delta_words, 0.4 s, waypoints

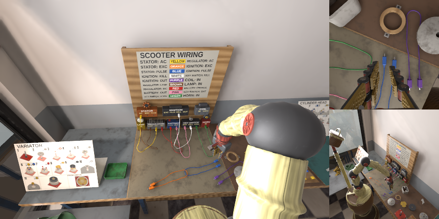R 347 761 443, 15 99 7, 48 -1 -88, 23. Base. Camera 864, 0 65 76, 100 0 0

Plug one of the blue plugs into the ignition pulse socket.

R right 1 down 83 cw 5 B500500500
